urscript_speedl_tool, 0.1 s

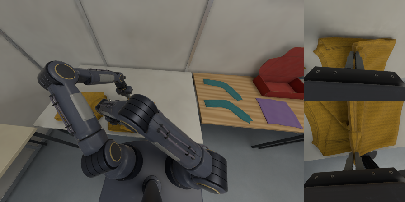R -211 677 264, 16 99 -2, 98 -16 -10, 5. L -189 678 486, 16 99 -2, 98 -16 -10, 4. Base. Head 6 56. Camera 795, 0 83 56, 100 0 0

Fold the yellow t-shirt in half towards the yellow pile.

speedl(in_tool([-0.010, -0.128, 0.081, -0.05, -0.04, 0.00]), a=5) # right
rq_move(245) # right
speedl(in_tool([0.001, -0.115, 0.082, 0.00, 0.00, 0.00]), a=5) # left
rq_move(255) # left
set_base([0.000, 0.000, 0.00])
set_head([0.00, 0.00])
